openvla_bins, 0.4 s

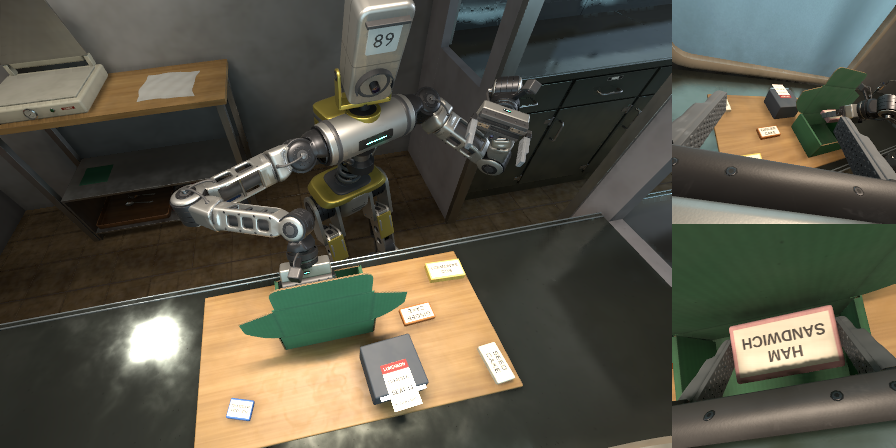R -53 200 736, 15 95 28, -98 18 -10, 98. L 361 -165 719, -35 85 -40, -93 -35 7, 110. Base. Camera 1731, -4 -63 -78

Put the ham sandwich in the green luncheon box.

130 132 132 128 129 129 225 128 128 128 128 128 128 255 128 128 128
